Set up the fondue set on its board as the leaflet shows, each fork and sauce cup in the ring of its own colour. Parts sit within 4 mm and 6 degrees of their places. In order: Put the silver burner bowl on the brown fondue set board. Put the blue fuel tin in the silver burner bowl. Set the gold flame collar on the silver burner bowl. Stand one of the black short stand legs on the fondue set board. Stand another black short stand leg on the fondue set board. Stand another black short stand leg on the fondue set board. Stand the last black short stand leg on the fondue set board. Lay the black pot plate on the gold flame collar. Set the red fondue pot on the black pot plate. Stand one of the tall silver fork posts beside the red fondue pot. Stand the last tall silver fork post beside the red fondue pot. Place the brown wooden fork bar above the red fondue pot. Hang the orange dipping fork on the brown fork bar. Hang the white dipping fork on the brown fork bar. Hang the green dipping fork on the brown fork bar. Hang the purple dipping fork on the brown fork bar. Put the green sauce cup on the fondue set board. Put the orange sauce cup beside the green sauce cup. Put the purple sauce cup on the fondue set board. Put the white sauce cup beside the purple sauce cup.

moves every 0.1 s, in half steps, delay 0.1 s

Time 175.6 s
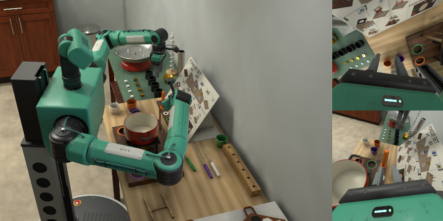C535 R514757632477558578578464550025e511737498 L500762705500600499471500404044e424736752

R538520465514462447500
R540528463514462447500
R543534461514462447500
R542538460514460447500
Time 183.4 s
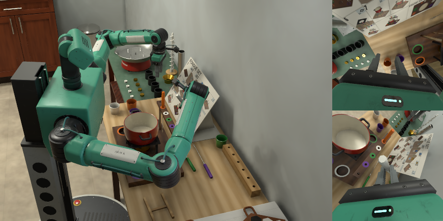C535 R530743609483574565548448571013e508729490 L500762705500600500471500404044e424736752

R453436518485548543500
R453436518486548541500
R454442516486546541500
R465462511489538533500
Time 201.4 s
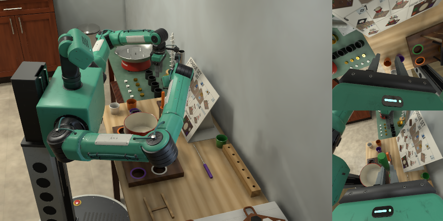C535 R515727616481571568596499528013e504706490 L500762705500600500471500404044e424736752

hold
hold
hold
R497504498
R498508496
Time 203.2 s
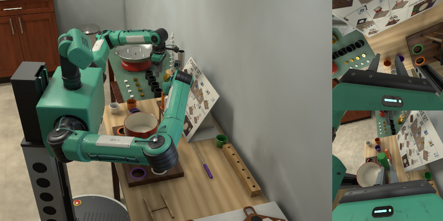C535 R515736616481571568596499528013e505710489 L500762705500600500471500404044e424736752

R497578498
R499580497
R499580497
R498578499
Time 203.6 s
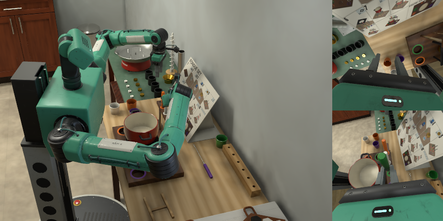C535 R515752616481571568596498528013e506718488 L500762705500600500471500404044e424736752

R497564498
R497550498
R498530499
R499516497
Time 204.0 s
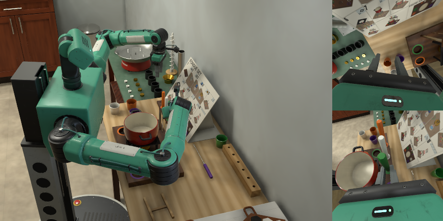C535 R515767616481571568596498528013e507725488 L500762705500600500471500404044e424736752

hold
hold
hold
R497498498502500501515
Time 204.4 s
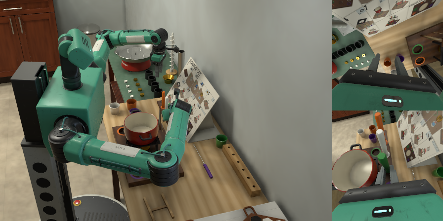C535 R515769616481571568596498528013e507726488 L500762705500600500471500404044e424736752

hold
hold
hold
R500492493
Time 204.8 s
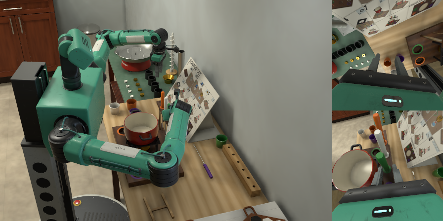C535 R515770616481571568596499528028e507727487 L500762705500600500471500404044e424736752

R502480482
R508464472504492490500
R514450466508478476500
R519452467510466466500
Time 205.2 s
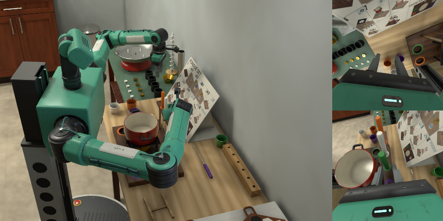C535 R516765613481571568595496530028e506726485 L500762705500600500471500404044e424736752

R523468472512458458500
R528490478514454455497
R533504478517454454500
R534516479516454456500
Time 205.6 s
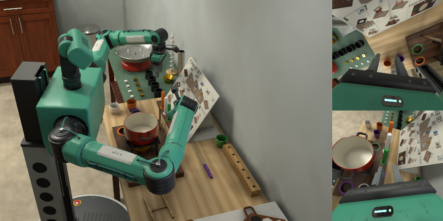C535 R522759607482570569577466555025e504729481 L500762705500600500471500404044e424736752

R535526477514454455500
R536534480515454453500
R538540481515454453500
R539544482515454453500
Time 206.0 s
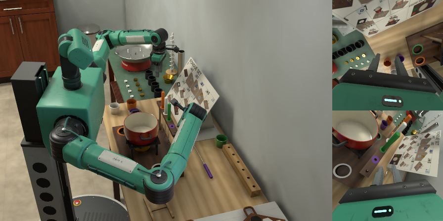C535 R530764602481569570538439570025e504740480 L500762705500600500471500404044e424736752

R539546482515456453500
R541548481515456453500
R539548480515454453500
R538550481515454453500
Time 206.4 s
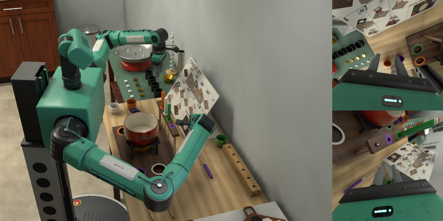C535 R539775598480568571490427567025e503751481 L500762705500600500471500404044e424736752

R539548482516456451500
R542546482516458451500
R541546481516458451500
R539548482516456451500
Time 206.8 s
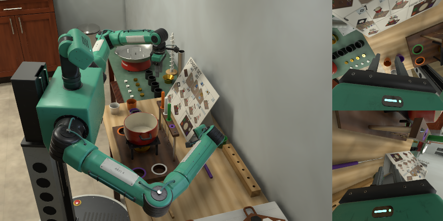C535 R548786595480567572444432547025e502761483 L500762705500600500471500404044e424736752

R539548482516456451500
R541548481516456451500
R538548481515458453500
R532548483515458453500
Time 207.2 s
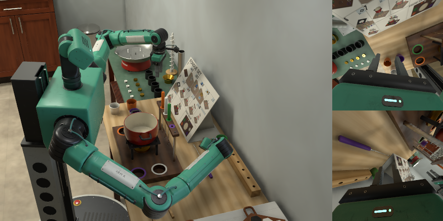C535 R557797591479565573412454516025e501768487 L500762705500600500471500404044e424736752

R520544487516458451500
R505538489514462455500
R490528494511470464500
R483516497509478475500
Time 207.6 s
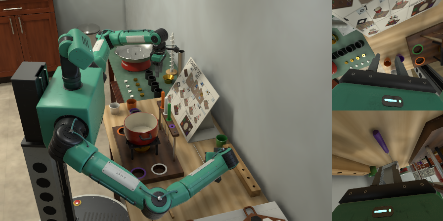C535 R562807588478564573402487483025e500774491 L500762705500600500471500404044e424736752

R484508499504488486500
R488502500502494494500
hold
hold
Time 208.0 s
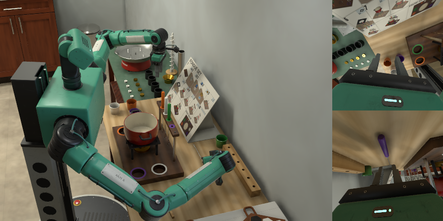C535 R559810588478564573404500471025e498777490 L500762705500600500471500404044e424736752

hold
R493514503499500497500
R490530508
R490544508
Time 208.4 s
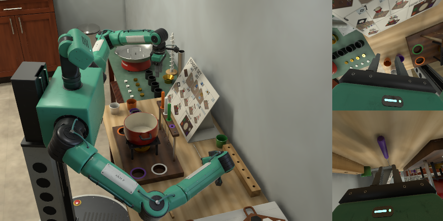C535 R559812589478565573404501471025e498777490 L500762705500600500471500404044e424736752

R495552504
R497540501
R498520499
R498506499
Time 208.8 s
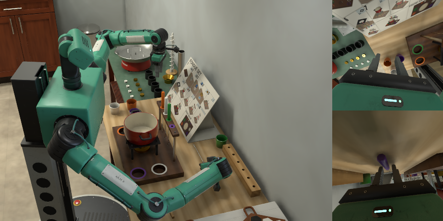C535 R558821590478565573404501471025e497782492 L500762705500600500471500404044e424736752

hold
hold
R498498499
R498496499501500498475
hold
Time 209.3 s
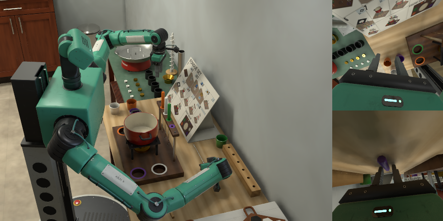C535 R558822590478565573404501471025e497782492 L500762705500600500471500404044e424736752

R497496498500500500500
hold
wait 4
R500498500
hold
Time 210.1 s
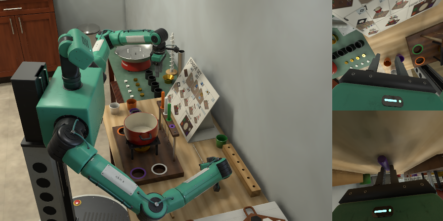C535 R558821589478565573404501471013e497782492 L500762705500600500471500404044e424736752

hold
hold
R497482498499502502500
R497460498497506508500
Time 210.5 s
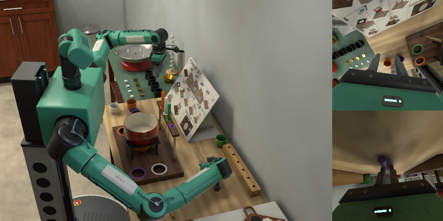C535 R558821590478565573404501471013e497782492 L500762705500600500471500404044e424736752

R497432498492520521500
R497410498488532535500
R495396497485540543500
R492396497484542544500e519436481
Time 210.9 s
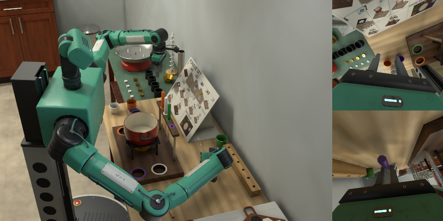C535 R558805590479566572402481489013e499775489 L500762705500600500471500404044e424736752

R491396499484544544500
R489398498485546547500
R487404499485544547500
R485406498485544547500
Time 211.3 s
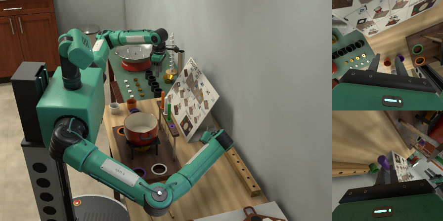C535 R556783590481568571417451525013e502762485 L500762705500600500471500404044e424736752

R483410497483544546500
R481414497484546544500
R478418498484546544500
R475424498486546545500
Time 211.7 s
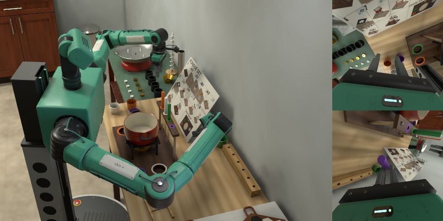C535 R553764590482570569451433556013e504748483 L500762705500600500471500404044e424736752

R474430500486544545500
R471434501483546546500
R468440499484546544500
R463444498484546544500
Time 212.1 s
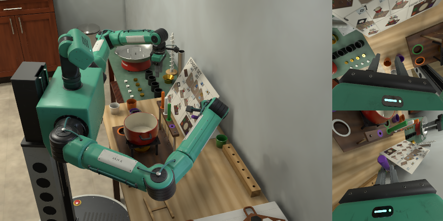C535 R547749590482572567498432573013e505736481 L500762705500600500471500404044e424736752

R461450499484546544500
R458456499484546544500
R455460500485548543500
R455462500485550543500
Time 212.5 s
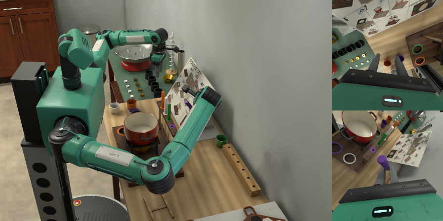C535 R539739590482574565544447572013e503726479 L500762705500600500471500404044e424736752

R455464500484548540500
R453464499484548540500
R453464499486548541500
R455466500486548541500
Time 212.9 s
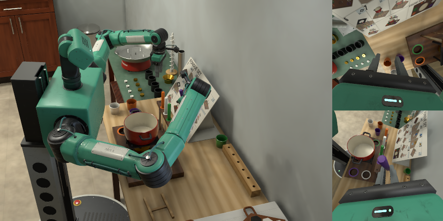C535 R530731591483575564581473553013e499715476 L500762705500600500471500404044e424736752

R464470501489538533500
R472478499490528524500
R482486498493518515500
R489492498497510508500
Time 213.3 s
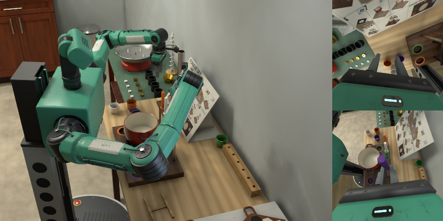C535 R523726591483577562595497530013e496706475 L500762705500600500471500404044e424736752

hold
hold
R497498498500500500500
R497498498
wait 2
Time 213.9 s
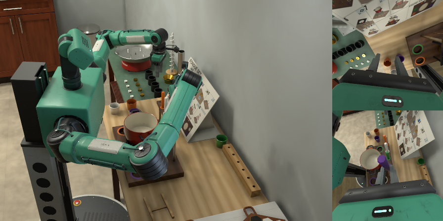C535 R522725591483577562596499528013e496705474 L500762705500600500471500404044e424736752

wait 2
R495500508
R490500520
R487502536
R484502544
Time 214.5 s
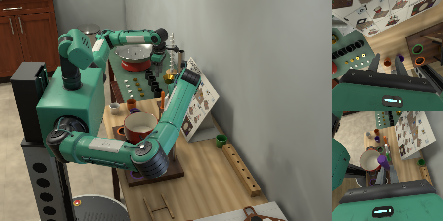C535 R521726594483577562596499528013e496705476 L500762705500600500471500404044e424736752

R484504540
R487506528
R493508515
R496506502
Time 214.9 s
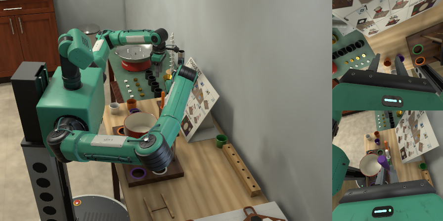C535 R519727603483577562596499528013e499703482 L500762705500600500471500404044e424736752

R497504498
hold
hold
hold
R498500499
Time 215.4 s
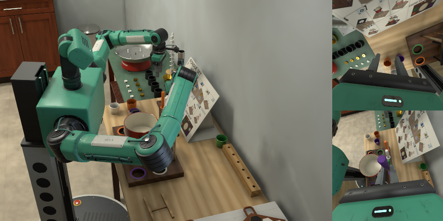C535 R519728603483577562596499528013e500703482 L500762705500600500471500404044e424736752

R498504499
R497508498
R498510496
R498510496
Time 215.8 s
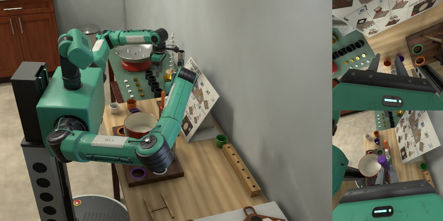C535 R519730603483577562596499528013e500704482 L500762705500600500471500404044e424736752

R497510498
R497510498
R499508497
R499504497
